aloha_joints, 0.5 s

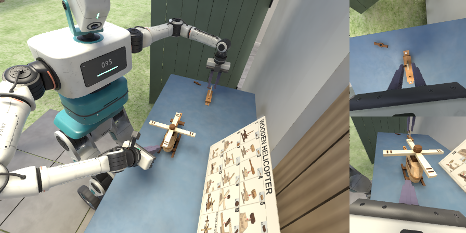R joints 75 48 -101 112 -67 27 -51, 397 6 38, 2 81 -59, 100 -2 0, 0. L joints 86 88 -89 87 90 -88 -72, 380 576 71, 0 0 -100, 94 33 0, 28. Torso joints 338. Base. Camera 691 -408 733, -35 63 -69, 82 57 11
[1.507, 1.535, -1.545, 1.513, 1.572, -1.533, -1.256, 0.22, 1.310, 0.841, -1.764, 1.947, -1.175, 0.475, -0.882, 0.00, 0.338, 0.000, 0.000, 0.000]

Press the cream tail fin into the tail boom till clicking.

[1.499, 1.535, -1.549, 1.512, 1.573, -1.520, -1.247, 0.00, 1.310, 0.841, -1.764, 1.946, -1.175, 0.475, -0.883, 0.00, 0.338, 0.000, 0.000, 0.000]
